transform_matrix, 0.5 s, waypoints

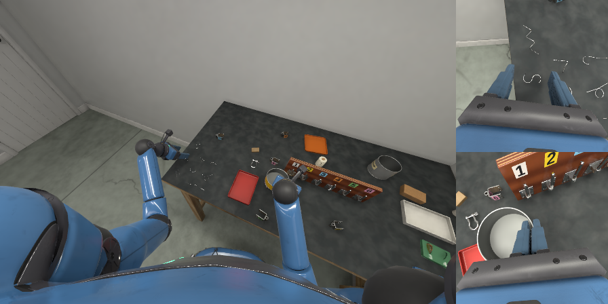R 446 -213 103, 55 -31 -77, -49 -87 1, 7. L 590 316 58, 53 -37 -77, -57 -82 0, 64. Base. Camera 104 9 745, 60 7 -80, 12 -99 0
right matrix: 0.679 -0.487 0.549 0.446 -0.373 -0.873 -0.313 -0.213 0.632 0.008 -0.775 0.103; gripper: 0.007
left matrix: 0.629 -0.572 0.526 0.590 -0.440 -0.820 -0.366 0.316 0.641 -0.001 -0.767 0.058; gripper: 0.064
base: 0.000 0.000 0.000

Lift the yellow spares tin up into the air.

right matrix: 0.772 -0.033 0.635 0.621 -0.022 -0.999 -0.026 -0.106 0.635 0.006 -0.772 0.117; gripper: 0.000
left matrix: 0.629 -0.573 0.526 0.590 -0.440 -0.820 -0.367 0.316 0.641 -0.001 -0.767 0.058
